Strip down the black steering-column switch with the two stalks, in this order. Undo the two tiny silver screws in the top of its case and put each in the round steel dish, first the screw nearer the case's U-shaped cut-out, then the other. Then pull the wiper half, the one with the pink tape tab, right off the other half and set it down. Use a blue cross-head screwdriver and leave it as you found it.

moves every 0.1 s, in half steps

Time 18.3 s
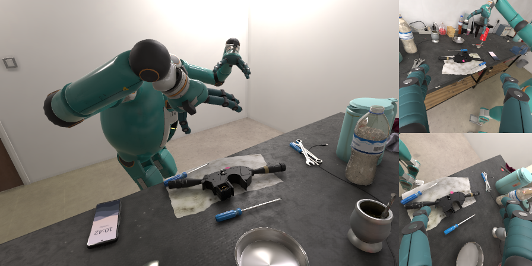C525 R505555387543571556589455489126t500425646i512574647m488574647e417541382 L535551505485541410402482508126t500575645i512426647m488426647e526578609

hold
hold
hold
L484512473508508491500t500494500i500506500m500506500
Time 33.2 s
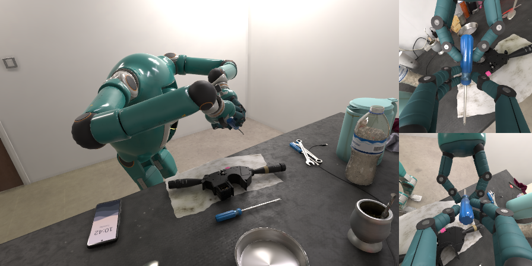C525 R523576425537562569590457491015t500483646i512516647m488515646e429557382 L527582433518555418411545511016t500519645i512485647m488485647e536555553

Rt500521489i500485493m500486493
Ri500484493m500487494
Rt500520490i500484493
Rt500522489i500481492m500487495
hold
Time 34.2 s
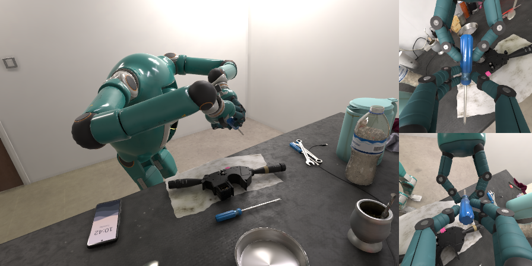C525 R523576425537562569590456491016t500482644i512517646m488513644e429557382 L527582433518555418411545511016t500518645i512485647m488485647e536555553

Rt500498499i500504500m500504500
hold
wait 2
R497500501
R496500502
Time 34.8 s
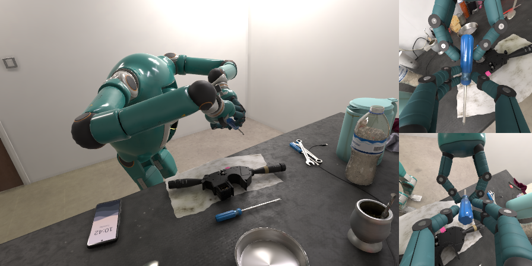C525 R523576425537562569590456491020t500481644i512519646m488515644e428557382 L526582433518555418411545511016t500518645i512485647m488485647e536555553

hold
Rt500499501i500501500m500503501
Rt500498502m500504502
Rt500497502i500502501m500505502
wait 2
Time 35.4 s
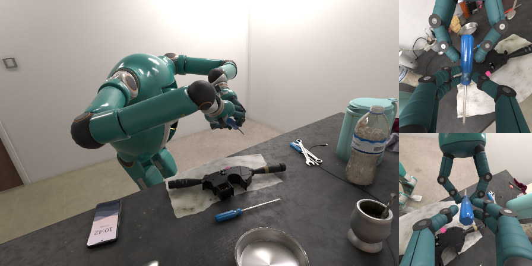C525 R523576425537562569590456491026t500478646i512521647m488520646e428557382 L526582433518555418411545511016t500518645i512485647m488485647e536555553

Rt500505500i500495500m500496501
Rm500492501
Rt500505500i500494500m500496500
Rt500505500i500495500m500494500
Rt500501500i500498500m500499500
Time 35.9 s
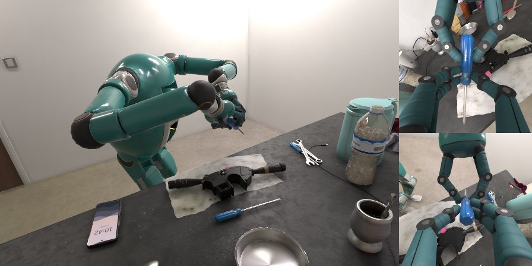C525 R523576425537562569590456491015t500483646i512516647m488515647e428557382 L527582433518555418411545511016t500518645i512485647m488485647e536555553

Rt500509496i500493497m500492497
Rt500517492i500487494m500487494
Rt500520490i500485493m500485493
Rt500518491i500486494m500487494
Rt500519491i500485494m500487495
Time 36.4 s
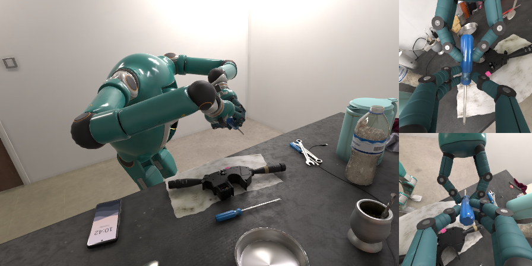C525 R523576425537562569590456491011t500485645i512515646m488512646e428557382 L526582433518555418411545511016t500518645i512485647m488485647e536555553

Ri500484494m500486495
Rt500520490m500486494
hold
Rt500519491m500486494 Lt500495499i500504499m500504499
Lt500501500i500501500m500500501
Lt500501500i500499500m500498500
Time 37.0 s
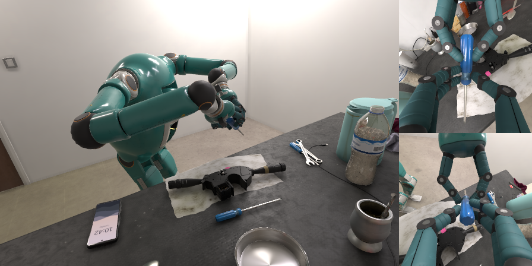C525 R523576425537562569590456491011t500485645i512514646m488512646e428557382 L526582433518555418411545511017t500519646i512485647m488484647e536555553

Lt500503500i500497500m500497500
Lt500503499i500496499m500496499
Lt500508500i500491500m500491500
Li500491500
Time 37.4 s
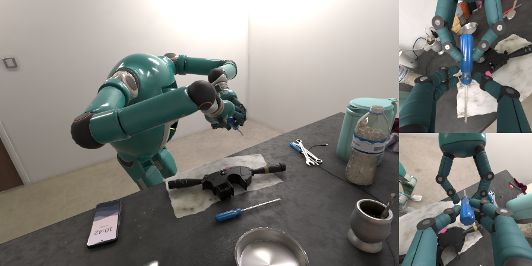C525 R523576425537562569590456491011t500485645i512515646m488512646e428557382 L526582433518555418411545511026t500524645i512480646m488480647e536555553

Lt500503500m500494500
Rt500518492i500485494m500487495 Li500497500
hold
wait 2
L498494511
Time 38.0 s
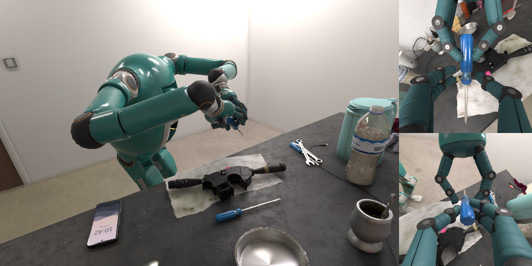C525 R523576425537562569590456491011t500485645i512515646m488512646e428557382 L527582433518555418411545511035t500527645i512474647m488474647e536555553

L494484525
L491476537
L489472543
L491470541
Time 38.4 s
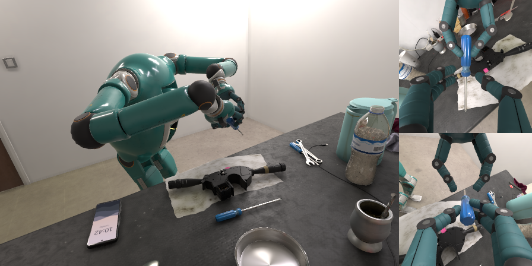C525 R523576425537562569590456491011t500485645i512515646m488512646e428557382 L525578440518555418411545511035t500527645i512474647m488474647e538552559

R498498499500504504500 L491476537
R496492495500518519500 L495486523501500498500
R494486491500532533500 L498496506502500501500
R491484487501540540500 L505506492503502507500
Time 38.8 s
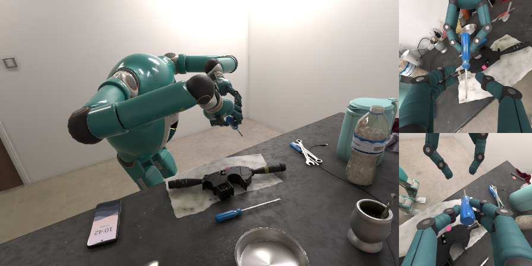C525 R522574424537567564593469479011t500485645i512515646m488512646e428552382 L524574446518555419411545511035t500527645i512474647m488474647e539550563

R492482486501542543500 L511516486506504513500
R494482487501542543500 L514520485508506517500
R493484489501542543500 L512520484508506517500
R493484489499544542500 L512520484507504516500
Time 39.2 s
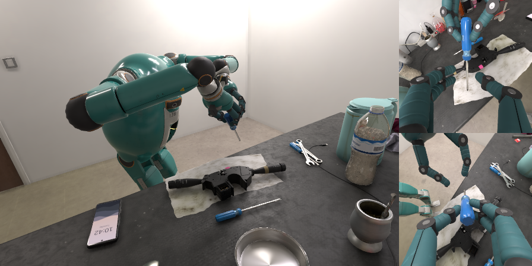C525 R520571421531579553587499450011t500485645i512515646m488512646e430543382 L526578443509561421407534516035t500527645i512474647m488474647e539550561

R494484487499546539500 L512520484507504516500
R493482489497548536500 L512520484508506517500
R493484489496550533500 L512520484508506517500
R493484489494550532500 L512520484507504516500
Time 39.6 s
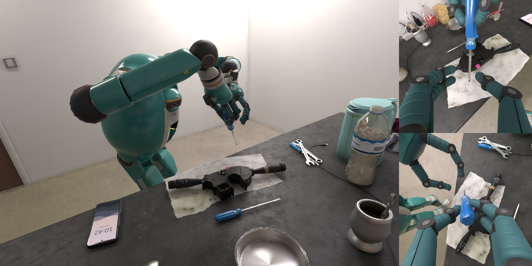C525 R519568419526587542566516426011t500485645i512515646m488512646e434539382 L528582439499566424405523521035t500527645i512474647m488474647e538551557

R493484489494550532500t500517493m500488495 L512520484507504516500
R493484489495552530500 L511522483508504514500
R493484489494552529500 L511522483508504514500
R493484489490552527500 L509522482506504513500
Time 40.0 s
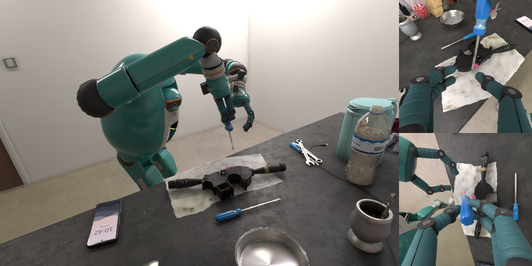C525 R517565415517595528523524406011t500485645i512515646m488512646e439536383 L531588436488569429404509525035t500527645i512474647m488474647e536554552

R494484491488554523500t500516493 L509522482505504510500
R492486490488556519500i500486494 L505522482505502508500
R493486489487556518500m500489495 L500522481503502507500
R493486489487556518500 L498522480
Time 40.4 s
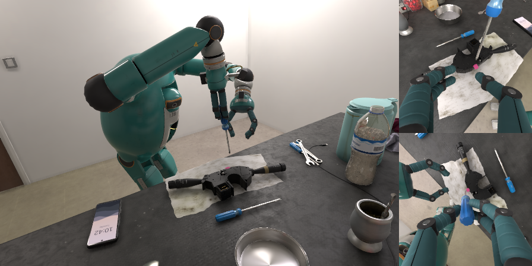C525 R515562412510599513480515403011t500485645i512515646m488512646e443533385 L531593432481571432404502528035t500527645i512474647m488474647e533557546

R495486490487554518500e522476509 L498522480501500503500
R495496490488552516500e511466509 L497522479
R495504490490544512500e505468508 L494522480
R494506494493526507500 L494522480
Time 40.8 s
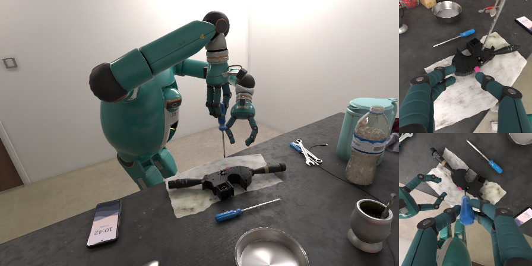C525 R514561410501600501444502417011t500485645i512515646m488512646e446527386 L531597427480571432404500528035t500527645i512474647m488474647e531559541

R498502499 L495522482
L497510489
hold
L500500500
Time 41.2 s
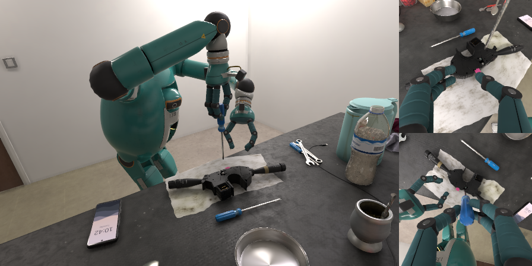C525 R514561410500600500441500419011t500485645i512515646m488512646e447527387 L530600425480571432404500528035t500527645i512474647m488474647e530560538

hold
Rt500519491i500483492m500487494 L501502498t500496500i500505500m500505500
Rt500523489i500480491m500483493 L498506492m500506500
R500500500t500524488 L495510485t500496500i500505500m500506500
Ri500480490m500483492 L493512481t500496501i500505500m500506500
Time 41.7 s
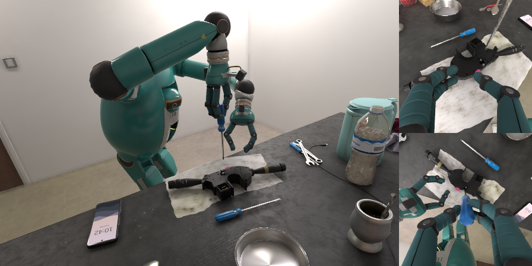C525 R514561410500600500441500419010t500486645i512514646m488512646e447527387 L529601423480571432404500528027t500523645i512478647m488479647e528561537

Ri500479490 L494514480t500496501i500505500m500506500
L494514480t500495500i500505500m500506500
L493514481t500494500i500506500m500506500
L493512481t500494500i500505500m500506500
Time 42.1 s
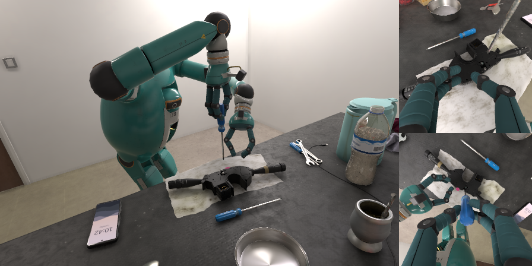C525 R514561410500600500441500419010t500486645i512514646m488511646e447527387 L528604419480571432404500528015t500518646i512484647m488486647e525562532

L495512482t500494500i500506500m500505500
L495514482t500498499i500502499m500502499
L495516482t500494497i500505498m500506498
L496518488t500499500i500501500m500501500
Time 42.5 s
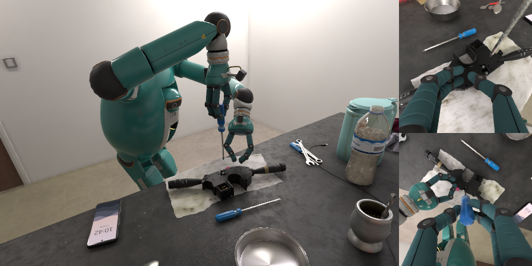C525 R514561410500600500441500419010t500486645i512514646m488511646e447527387 L527607415480571432404500528006t500513645i512489646m488490647e522563528

L500520493t500496499i500503499m500504499
L501514498t500493497i500506498m500506497
Lt500490496i500508497m500508497
L500500500t500493497i500505498m500505498
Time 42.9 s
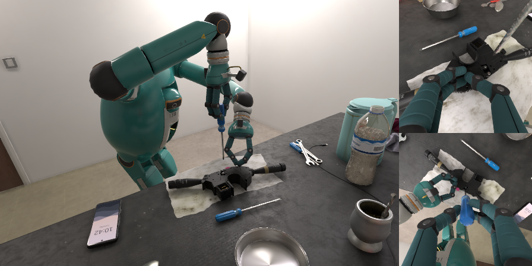C525 R514561410500600500441500419010t500486645i512514646m488511646e447527387 L527610414480571432404500528000t500507643i512493645m488495645e521564526

Lt500505503i500496502m500495502
hold
L500504500m500495502
L500508500
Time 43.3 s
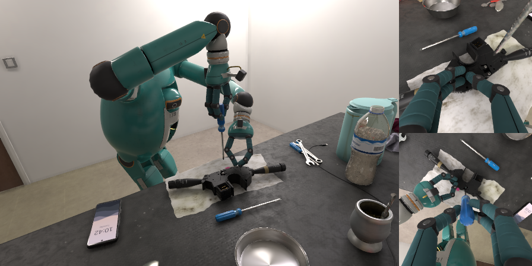C525 R514561410500600500441500419010t500486645i512514646m488511646e447527387 L526610414481571432404501528001t500510645i512491646m488492646e520564526

L500510500
L500508500
L500508500
L500510500
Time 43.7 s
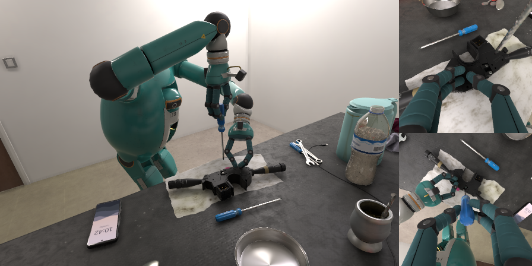C525 R514561410500600500441500419010t500486645i512514646m488511646e447527387 L527612414481571432404501528002t500510645i512491646m488491646e520565526

L500500500
hold
hold
hold
hold
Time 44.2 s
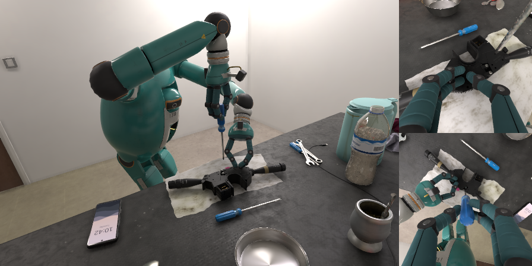C525 R514561410500600500441500419010t500486645i512514646m488511646e447527387 L527612414481571432404501528001t500510645i512491646m488491646e520565526

Lm500498500
hold
L500502500
L499506502m500498501
L500510500
L500514500
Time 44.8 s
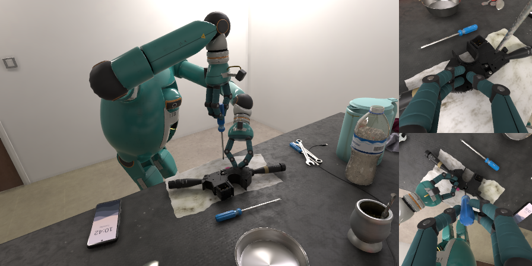C525 R514561410500600500441500419010t500486645i512514646m488511646e447527387 L526612414481570432404501528002t500510645i512491646m488491646e520565526

hold
Lm500498502
L499512502
Lm500497503
hold
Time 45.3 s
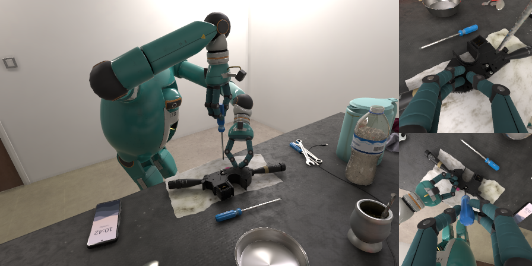C525 R514561410500600500441500419010t500486645i512514646m488511646e447527387 L527612414481570431404501528001t500510645i512491646m488492645e520566526

hold
R499516497
R499534494 Lm500496502
R498542492 Lm500496503
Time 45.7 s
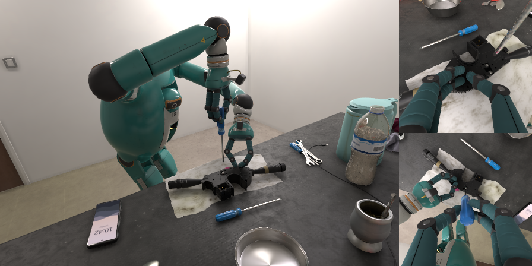C525 R514564410500600500441500419010t500486645i512514646m488511646e446528386 L527612414481570431404501528001t500510645i512491646m488492646e520566526

R500536493 Lm500495503
R500522496 L499512502
hold
L500512500
